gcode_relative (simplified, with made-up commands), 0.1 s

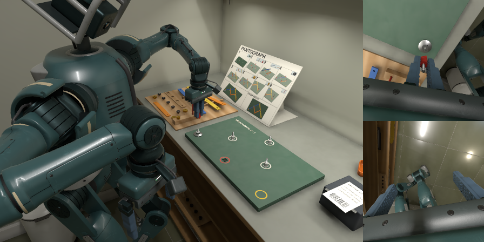R 311 -312 231, -1 0 -100, -38 -92 0, 110. L 306 294 125, 0 1 -100, -61 -79 -1, 14. Base. Camera 466 -663 676, -20 83 -52, 97 22 -3

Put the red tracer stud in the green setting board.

T2 G91 G1 X7.8 Y-25.4 Z-3.1 A0.1 B-0.1 C-5.6 S0.0
